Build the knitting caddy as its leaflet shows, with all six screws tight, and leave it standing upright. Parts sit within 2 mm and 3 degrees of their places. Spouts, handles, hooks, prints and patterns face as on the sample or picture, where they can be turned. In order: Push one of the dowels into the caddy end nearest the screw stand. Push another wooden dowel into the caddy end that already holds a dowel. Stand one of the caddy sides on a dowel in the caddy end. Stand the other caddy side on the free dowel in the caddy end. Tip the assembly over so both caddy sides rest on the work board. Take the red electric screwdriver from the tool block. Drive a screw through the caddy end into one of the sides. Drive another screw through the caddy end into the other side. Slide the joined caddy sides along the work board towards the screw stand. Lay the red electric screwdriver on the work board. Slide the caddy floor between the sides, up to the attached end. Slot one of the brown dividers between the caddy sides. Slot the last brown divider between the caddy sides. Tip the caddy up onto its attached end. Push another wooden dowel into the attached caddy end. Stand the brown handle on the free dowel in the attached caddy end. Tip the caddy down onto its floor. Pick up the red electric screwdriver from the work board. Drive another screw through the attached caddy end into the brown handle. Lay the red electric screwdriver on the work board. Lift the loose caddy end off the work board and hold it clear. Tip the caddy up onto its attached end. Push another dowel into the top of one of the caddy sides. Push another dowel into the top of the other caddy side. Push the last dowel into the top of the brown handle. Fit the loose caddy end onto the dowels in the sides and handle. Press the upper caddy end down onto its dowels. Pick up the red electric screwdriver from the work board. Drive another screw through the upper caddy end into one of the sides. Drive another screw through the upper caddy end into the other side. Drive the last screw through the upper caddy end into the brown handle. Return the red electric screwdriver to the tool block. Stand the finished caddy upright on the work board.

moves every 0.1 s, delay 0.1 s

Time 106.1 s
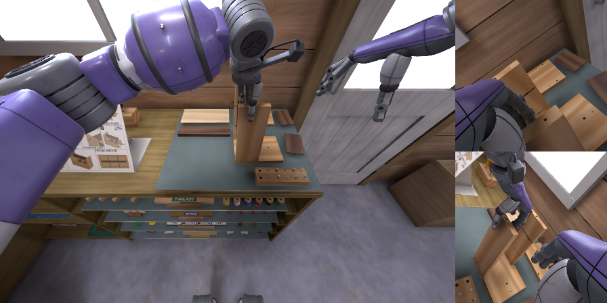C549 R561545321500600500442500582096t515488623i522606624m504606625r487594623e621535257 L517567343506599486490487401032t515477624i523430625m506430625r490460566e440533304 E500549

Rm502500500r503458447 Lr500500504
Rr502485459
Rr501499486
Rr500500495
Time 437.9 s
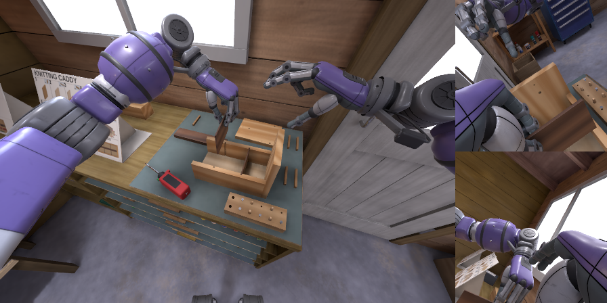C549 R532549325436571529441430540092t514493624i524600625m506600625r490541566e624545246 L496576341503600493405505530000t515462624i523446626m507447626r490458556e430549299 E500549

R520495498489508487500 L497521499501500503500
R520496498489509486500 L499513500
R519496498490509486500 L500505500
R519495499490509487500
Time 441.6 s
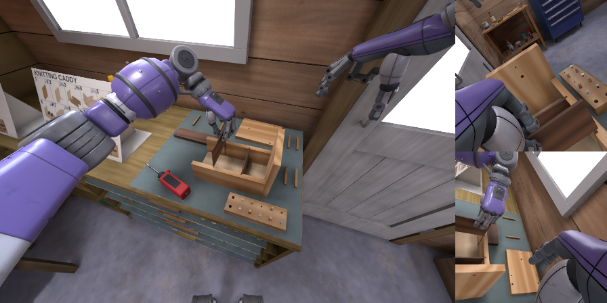C549 R561545322500600500442500582092t514493624i524600625m506600625r490541566e621536258 L496588341503600491406506533000t515462624i524446626m507447626r490457556e431553298 E500549

L499502500
L500501499
L501501499
L501501500
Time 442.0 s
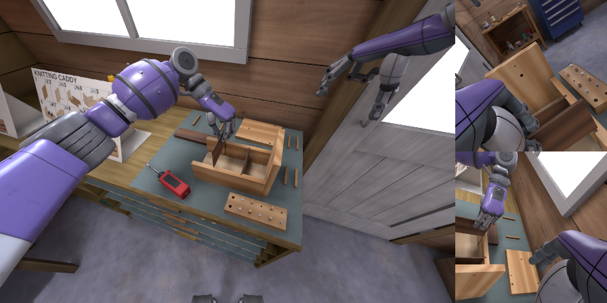C549 R561545322500600500442500582092t514493624i524600625m506600625r490541566e621536258 L496588341503600491406506533000t515462624i524446626m507447626r490457556e431554298 E500549

L500502501
hold
hold
hold
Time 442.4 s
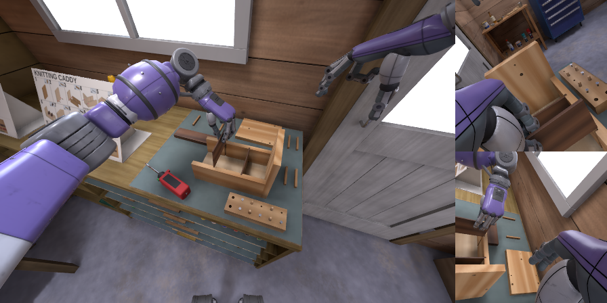C549 R561545322500600500442500582092t514493624i524600625m506600625r490541566e621536258 L496589341503600491406506533000t515462624i524446626m507447626r490457556e431554298 E500549

L500501500
L501501501500501500500
L501502501
L501502501
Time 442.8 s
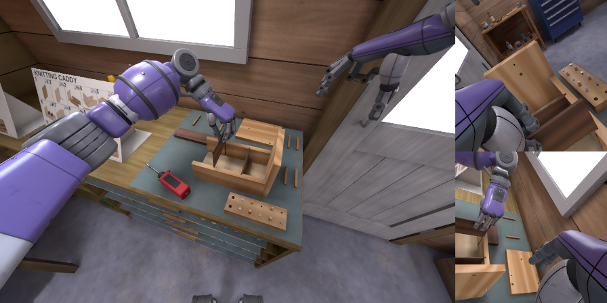C549 R561545322500600500442500582092t514493624i524600625m506600625r490541566e621536258 L496589341503600491406506534000t515462624i524446626m507447626r490457556e432554298 E500549

L500503500
L500501500500501500500
L500501500500500500500
L500500500500498500500
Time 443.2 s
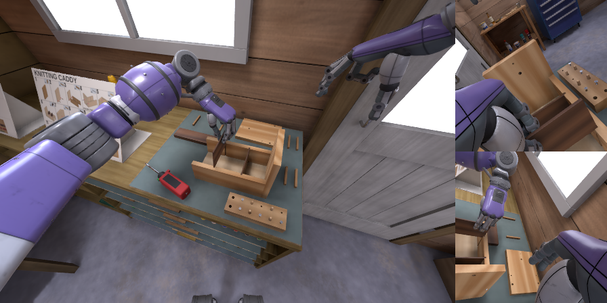C549 R561545322500600500442500582092t514493624i524600625m506600625r490541566e621536258 L496590341503600491406506535000t515462624i524446626m507447626r490457556e432554298 E500549

L500502500500499500500
L500503500
hold
L500501500
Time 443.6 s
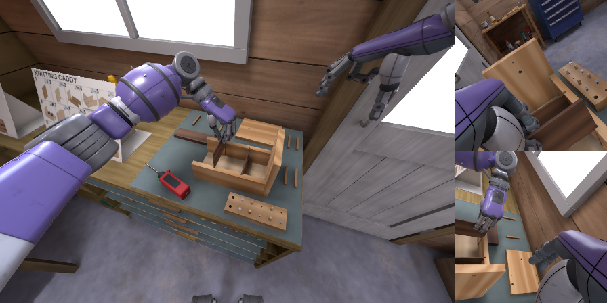C549 R561545322500600500442500582092t514493624i524600625m506600625r490541566e621536258 L496591341503600491406506534000t515462624i524446626m507447626r490457556e432555298 E500549

hold
hold
L499500499501500500500
L499501499502501499500
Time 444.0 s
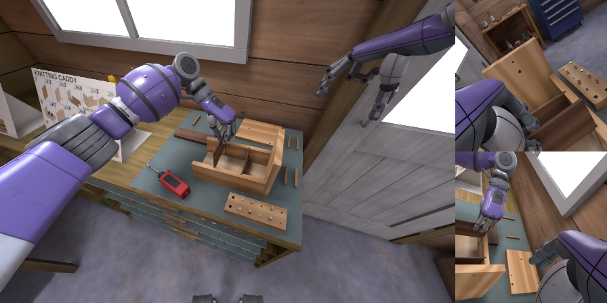C549 R561545322500600500442500582092t514493624i524600625m506600625r490541566e621536258 L496591341503600491406506534000t515462624i524446626m507447626r490457556e431555298 E500549

L499503498502501499500
L499504497503500498500
L499507498503500498500
L499509499502500499500
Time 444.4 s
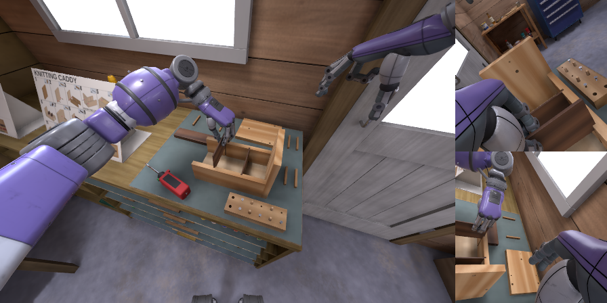C549 R561545322500600500442500582092t514493624i524600625m506600625r490541566e621536258 L496593340505600496406507535000t515462624i524446626m507447626r490457556e429557296 E500549

L500511499
L500513499
L500514500
L500514500
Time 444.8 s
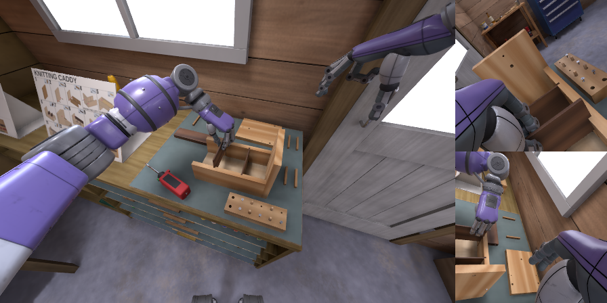C549 R561545322500600500442500582092t514493624i524600625m506600625r490541566e621536258 L495598340506600496406507535000t515462624i524446626m507447626r490457556e429560295 E500549

L500513500
L500513500i499504498
L500513500
L500512500
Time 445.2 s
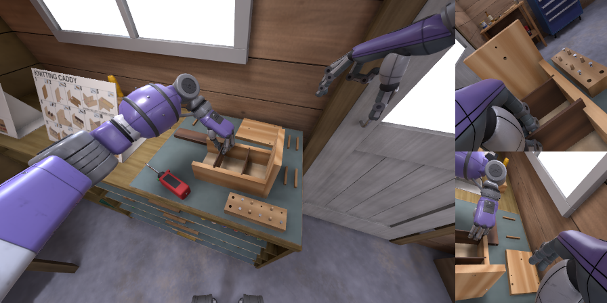C549 R561545322500600500442500582092t514493624i524600625m506600625r490541566e621536258 L495604340506600496406507535000t515462624i524446625m507447626r490457556e429562295 E500549

L500509500
L500505500
L500502500
hold
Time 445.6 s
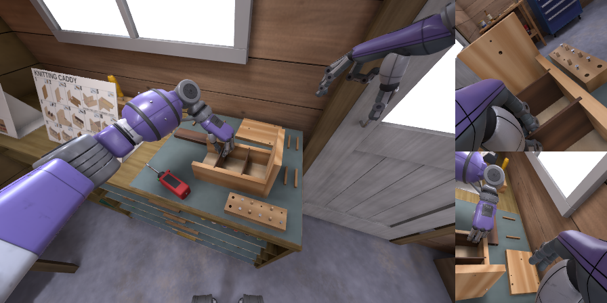C549 R561545322500600500442500582092t514493624i524600625m506600625r490541566e621536258 L495607340506600496406507535000t515462624i524446625m507447626r490457556e430564294 E500549

L500500500
hold
Lt500494498i499503499m499504498
Lt500498499i500501499m500501499
Lt500501500i500499500m500499500
Lt500501500i500498500
